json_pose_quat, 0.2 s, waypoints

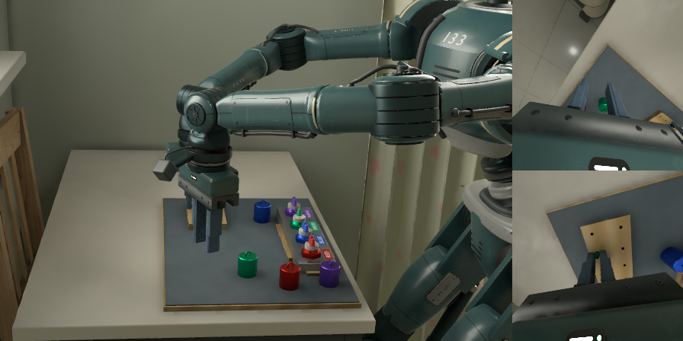R 541 -143 36, 0 0 -100, -100 0 0, 10. L 541 210 116, 0 0 -100, 41 -91 0, 31. Base. Camera 625 1305 622, -13 -93 -33, -99 12 5
{"right": {"position": [0.541, -0.143, 0.036], "rotation": [0.001, 0.705, -0.709, -0.001], "gripper": 0.010}, "left": {"position": [0.541, 0.210, 0.116], "rotation": [0.000, 0.978, 0.211, 0.000], "gripper": 0.031}, "base": [0.000, 0.000, 0.000]}

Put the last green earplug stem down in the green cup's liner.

{"right": {"position": [0.539, -0.143, 0.042], "rotation": [0.003, 0.705, -0.709, -0.002], "gripper": 0.008}}
